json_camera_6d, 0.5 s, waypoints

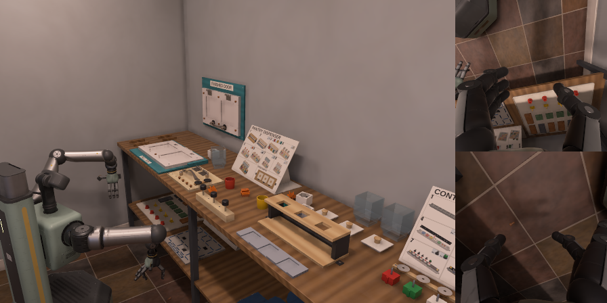R -450 765 2125, -1 96 28, -99 2 -13, 80, tips 0 -54 145, 23 103 129, 0 43 145, -23 102 129. L -763 279 2354, 0 95 31, -27 -30 91, 76, tips 0 48 145, 23 -46 147, 0 -46 146, -23 -46 147. Base. Camera 1619, 0 -95 -32
{"right": {"position": [-0.450, 0.765, 2.125], "rotation": [0.129, 0.275, -0.953, -0.992, 0.024, -0.128], "gripper": 0.080, "thumb": [0.000, -0.054, 0.145], "index": [0.023, 0.103, 0.129], "middle": [0.000, 0.043, 0.145], "ring": [-0.023, 0.102, 0.129]}, "left": {"position": [-0.763, 0.279, 2.354], "rotation": [-0.962, 0.081, -0.259, -0.272, -0.299, 0.915], "gripper": 0.076, "thumb": [0.000, 0.048, 0.145], "index": [0.023, -0.046, 0.147], "middle": [0.000, -0.046, 0.146], "ring": [-0.023, -0.046, 0.147]}, "base": [0.000, 0.000, 0.000]}

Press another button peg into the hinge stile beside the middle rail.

{"right": {"position": [-0.449, 0.798, 2.138], "rotation": [0.683, 0.174, -0.709, -0.729, 0.199, -0.654], "gripper": 0.046, "thumb": [0.000, -0.038, 0.135], "index": [0.023, 0.102, 0.129], "middle": [0.000, 0.023, 0.131], "ring": [-0.023, 0.102, 0.129]}, "left": {"position": [-0.763, 0.279, 2.354], "rotation": [-0.962, 0.080, -0.259, -0.272, -0.299, 0.915], "gripper": 0.076, "thumb": [0.000, 0.048, 0.144], "index": [0.023, -0.046, 0.147], "middle": [0.000, -0.046, 0.146], "ring": [-0.023, -0.046, 0.147]}, "base": [0.000, 0.000, 0.000]}
